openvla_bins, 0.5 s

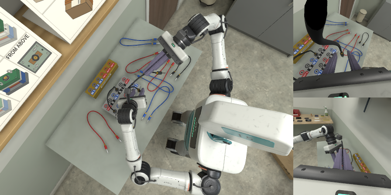R 2 -109 666, -71 59 38, -56 -81 19, 4. L -45 -35 866, 16 -43 89, 97 -11 -22, 41. Base. Camera 1085, 0 -22 -97

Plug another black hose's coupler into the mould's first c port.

128 128 128 128 128 128 0 128 123 130 128 128 128 82 128 128 128
